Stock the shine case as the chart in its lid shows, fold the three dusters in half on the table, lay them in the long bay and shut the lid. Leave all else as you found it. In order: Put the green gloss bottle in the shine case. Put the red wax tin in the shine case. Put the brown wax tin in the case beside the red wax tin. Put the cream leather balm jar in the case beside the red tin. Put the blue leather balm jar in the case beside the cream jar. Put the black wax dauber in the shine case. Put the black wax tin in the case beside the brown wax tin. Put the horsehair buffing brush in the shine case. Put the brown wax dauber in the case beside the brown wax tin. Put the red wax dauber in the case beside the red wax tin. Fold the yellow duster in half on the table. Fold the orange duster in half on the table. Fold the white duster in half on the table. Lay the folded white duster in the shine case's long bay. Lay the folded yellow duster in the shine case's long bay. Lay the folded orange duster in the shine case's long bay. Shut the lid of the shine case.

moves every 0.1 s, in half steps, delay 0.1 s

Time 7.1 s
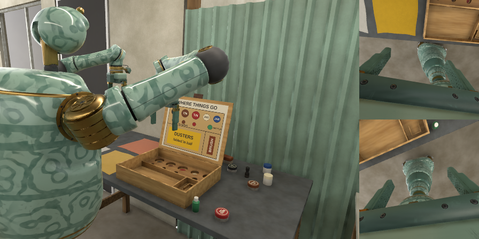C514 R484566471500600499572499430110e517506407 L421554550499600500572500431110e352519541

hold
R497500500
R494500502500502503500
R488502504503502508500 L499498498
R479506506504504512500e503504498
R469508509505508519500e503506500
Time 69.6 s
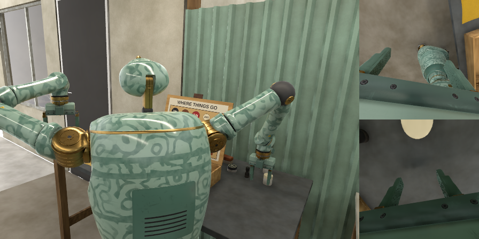C514 R601645517500600499582500442069e595530475 L371587507500600499594500534110e343547441

R525502526
R533500533
R537500537503498500500
R534502537
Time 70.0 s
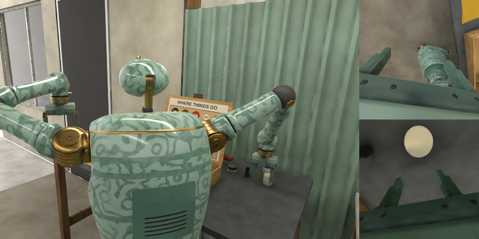C514 R606645522500600499582500442069e598534477 L371587507500600499594500534110e343547441

R530502532
R525500526
R520500520
R511500511
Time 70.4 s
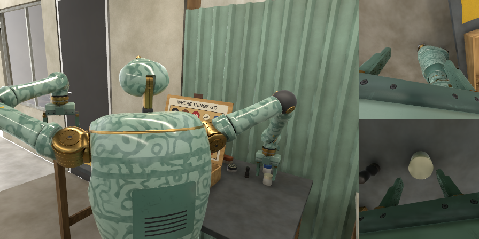C514 R613645529500600500582500443069e600539479 L371587507500600499594500534110e343547441

hold
hold
R511510504499500498500
R521518507
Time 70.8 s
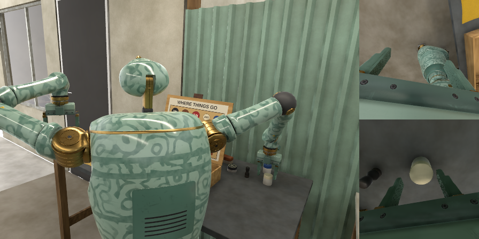C514 R614646531500600501582500443069e600540480 L371587507500600499594500534110e343547441

R516516505
hold
hold
hold
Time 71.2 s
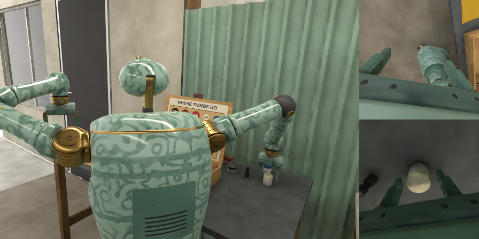C514 R617648532500600500582500443069e601543482 L371587507500600499594500534110e343547441

R500500500500500500494
hold
R500500500500500500494
R500498500500500500494
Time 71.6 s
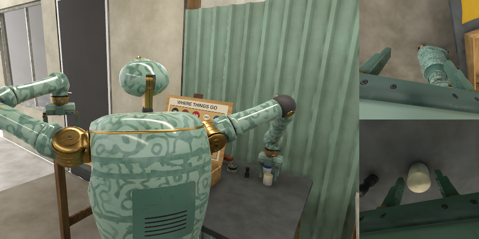C514 R617648532500600500582500443063e601543482 L371587507500600499594500534110e343547441

R500498500500500500494
R500498500500500500494
R500500500500500500494
R500500500500500500494
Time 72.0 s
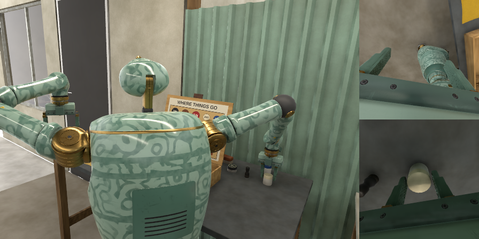C514 R617648532500600500582500443051e601543482 L371587507500600499594500534110e343547441

R502500499500500500494
R500500497500500500494
hold
hold
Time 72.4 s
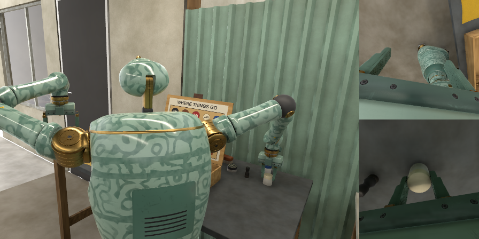C514 R617648532500600500582500443043e601543482 L371587507500600499594500534110e343547441

R500500500500500500494
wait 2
R500488500
R500474500
R499458498
R499450498
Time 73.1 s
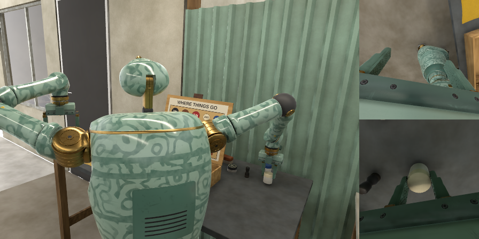C514 R617645532500600500582500443043e601542481 L371587507500600499594500534110e343547441

R496442498
R491440495
R477444487
R461454482
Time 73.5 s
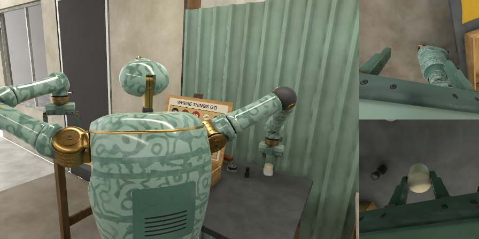C514 R615631531501600500582499443043e597533475 L371587507500600499594501534110e343547441

R442470474
R428484469
R422492464
R419494464500498503500
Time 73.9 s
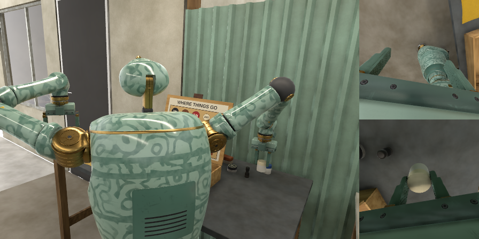C514 R603627526501600500582499443043e593526472 L371587507500600499594501534110e343547441

R419494464
R420494466e488484474
R420496471e501502469
R420496481e509510475
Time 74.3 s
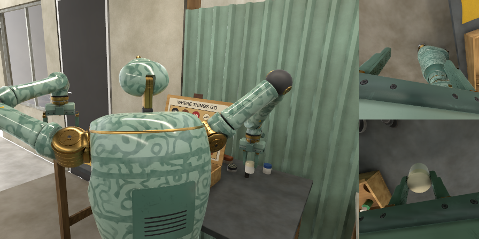C514 R585626519500600500583500444043e588519468 L371587507500600499594500534110e343547441

R422496494e515518493
R422496510e520522513
R423496524e516518541
R424496536501500502500
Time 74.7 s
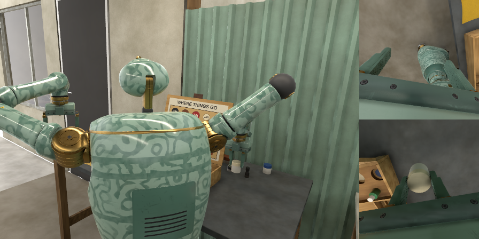C514 R569625518501600500583499444043e590523466 L371587507500600499594501534110e343547441

R423498541
R423498544
R423498544
R423498547
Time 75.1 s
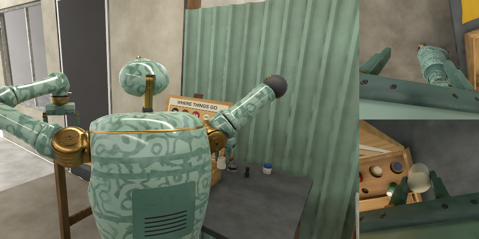C514 R552624527501600500583499444043e590524482 L371587507500600499594501534110e343547441

R423500547
R423502547
R425504547
R427508546
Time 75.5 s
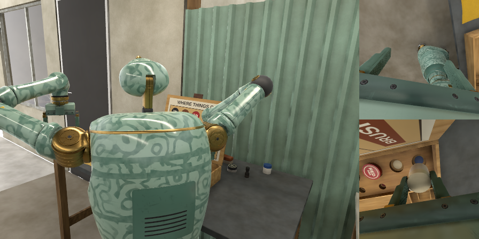C514 R535625538501600500582499443043e581526505 L371587507500600499594501534110e343547441

R435514540
R449522532
R469532519e475518542
R486538508e489524531
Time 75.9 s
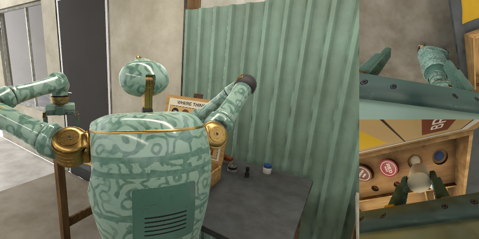C514 R524628545501600500582499443043e572526515 L371587507500600499594501534110e343547441

R498536504e494520522
R501530502e497514515
R500516500e495508509
Re497500502
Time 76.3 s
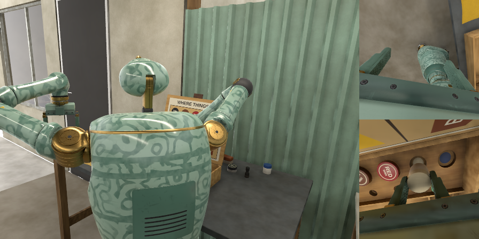C514 R523636546500600500582500443043e570531521 L371587507500600499594500534110e343547441

hold
hold
R501510502
R504518505
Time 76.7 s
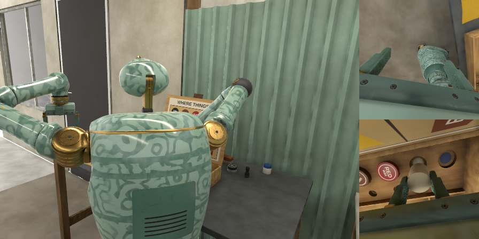C514 R523636546500600500582500443043e570531521 L371587507500600499594500534110e343547441

R505522506
R505520506
hold
R501502502
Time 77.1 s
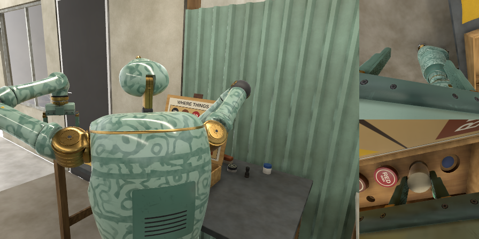C514 R524641547500600500582500443043e569534524 L371587507500600499594500534110e343547441

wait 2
R500500497
R500504497
R499506498
R500506500
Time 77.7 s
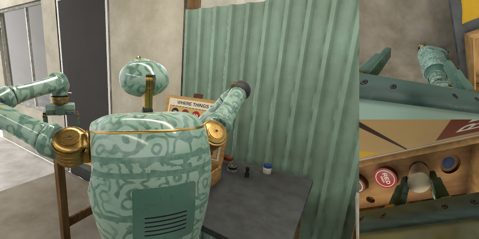C514 R524641547500600500582500443043e568534524 L371587507500600499594500534110e343547441

R500506500
R500506500
R499506498
R499506498
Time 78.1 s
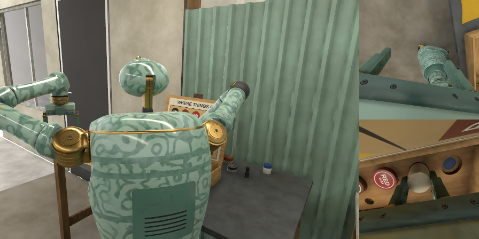C514 R524643547500600500582500443043e568535525 L371587507500600499594500534110e343547441

R502506499
R502506499
R500506500
R500506500
